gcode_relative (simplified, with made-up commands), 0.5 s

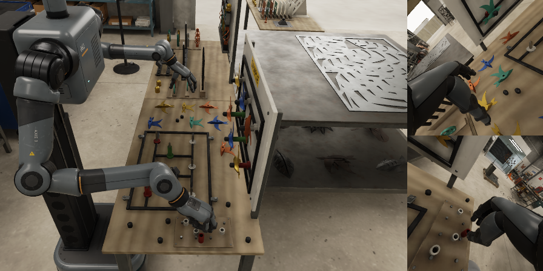R 512 -382 88, 5 0 -100, 96 -26 5, 26, tips 17 26 123, 25 68 125, 6 68 124, -13 40 66. L 414 402 152, -1 0 -100, -99 16 1, 96, tips 17 13 122, 29 -106 123, 6 -107 125, -18 -107 121. Base. Camera 485 -966 913, 3 79 -62, 100 -1 4

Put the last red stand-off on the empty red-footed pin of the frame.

T1 G91 G1 X2.2 Y-5.9 Z-21.3 A-0.5 B-0.5 C22.0 S26.0
